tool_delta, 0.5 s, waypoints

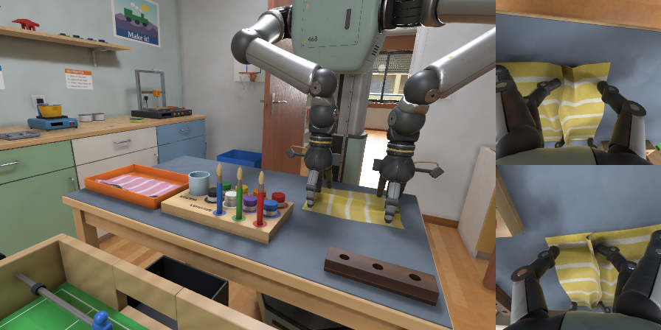R 198 297 689, -2 100 -6, 46 7 89, 57, tips 0 -40 145, 23 102 129, 0 35 147, -23 103 129. L 371 297 612, -2 100 -5, -45 -5 -89, 57, tips 0 39 145, 23 -101 130, 0 -35 146, -23 -100 132. Base. Camera 318, 1 29 96, 100 -2 0

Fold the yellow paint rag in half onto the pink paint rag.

R500510493500500500505t500500500i500501500m500504500r500500500 L500492494500500500503t500500500i500499499m500497500r500496496 B500500500
